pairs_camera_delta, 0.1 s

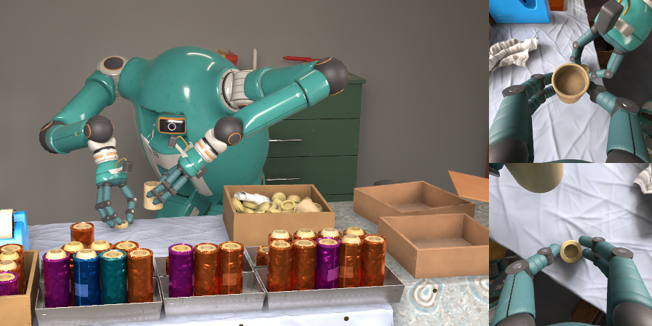R -305 139 1921, 27 95 -13, -62 7 -79, 30, tips 0 -24 145, 12 20 146, -12 26 147. L -218 72 1877, -77 64 6, -14 -25 96, 39, tips 0 28 145, 12 -27 146, -12 -28 146. Camera 644, 2 -97 -25

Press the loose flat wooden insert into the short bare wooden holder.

R: position x=+0 y=+0 z=+0 grip=-15 thumb thumb_x=+0 thumb_y=+4 thumb_z=-1 index index_x=+0 index_y=+0 index_z=+0 middle middle_x=+0 middle_y=-6 middle_z=-2 | L: position x=-5 y=-1 z=+8 rotation rx=-0.1 ry=+5.7 rz=+1.6 grip=-15 thumb thumb_x=+0 thumb_y=-32 thumb_z=-13 index index_x=+0 index_y=+23 index_z=-8 middle middle_x=+0 middle_y=+25 middle_z=-9
